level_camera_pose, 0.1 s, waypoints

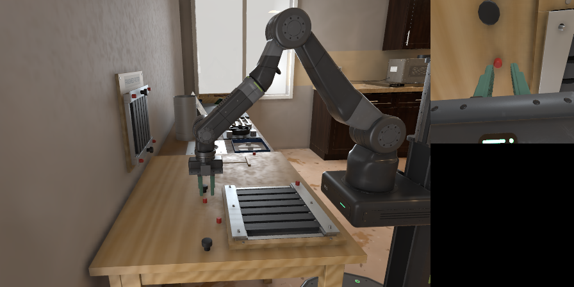R -40 422 840, 0 100 0, 100 0 4, 26. Base. Camera 464, -1 29 96, 100 3 0
R490606460500600500600500504026 B500500500

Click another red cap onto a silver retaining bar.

R489606460500600500600500503026 B500499500
